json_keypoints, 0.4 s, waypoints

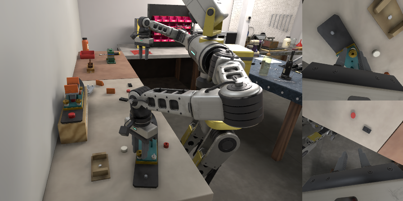R 337 -389 212, 0 0 -100, 81 -59 0, 34. L 333 339 49, 0 0 -100, 70 -71 0, 34. Base. Camera 319 908 514, -3 -91 -42, -100 1 3
{"right": {"points": [337.1, -389.1, 331.6, 314.7, -373.4, 211.7, 358.4, -405.3, 211.5]}, "left": {"points": [332.4, 339.0, 169.5, 351.6, 319.8, 49.5, 313.7, 357.9, 49.4]}, "base": [0.0, 0.0, 0.000]}

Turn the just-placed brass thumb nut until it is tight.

{"left": {"points": [332.2, 339.0, 169.9, 341.1, 334.4, 49.9, 323.3, 343.5, 49.9]}}
